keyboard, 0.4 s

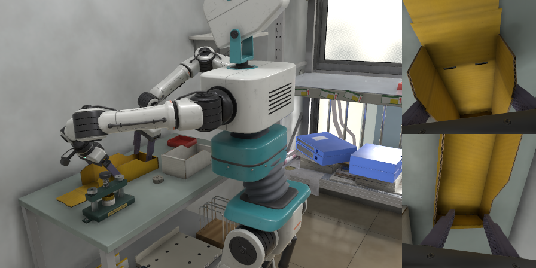R -267 565 1419, -21 94 27, -74 -33 59, 62. L -368 599 1284, 33 86 39, -76 0 65, 115. Base. Camera 1476, -1 32 95, 100 4 0

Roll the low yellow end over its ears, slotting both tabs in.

R> a4 r7 w9 i7 e6 j7 x1 L> a2 s2 x5
